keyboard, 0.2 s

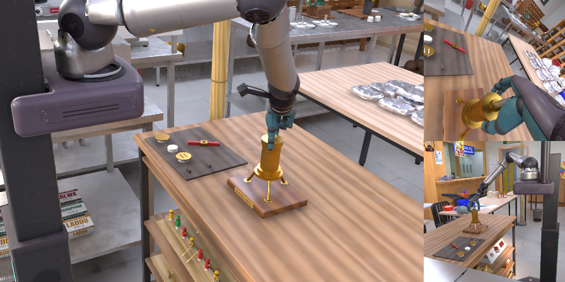R 197 559 1127, 0 100 0, 20 0 98, 64, tips 14 6 125, 23 85 126, 6 85 125, -10 43 56, -22 41 51. Base. Camera 750, 2 45 89, 100 -5 0

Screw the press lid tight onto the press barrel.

> s1 q18 z10 index 0 2 0 middle 0 2 0 ring 0 -2 4 little 0 -2 4
